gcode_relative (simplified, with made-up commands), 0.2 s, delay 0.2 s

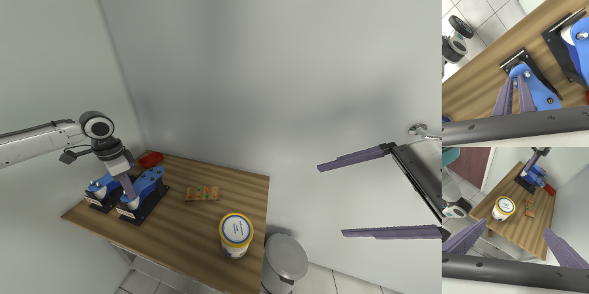R 424 -170 271, 8 78 -62, 91 20 36, 128. L 418 406 121, 0 0 -100, 53 85 0, 12. Base. Camera 156 21 543, 81 20 -55, 24 -97 0

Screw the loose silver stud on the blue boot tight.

T2 G91 G1 X0.0 Y0.3 Z-0.9 A-0.1 B0.0 C-25.7 S9.3
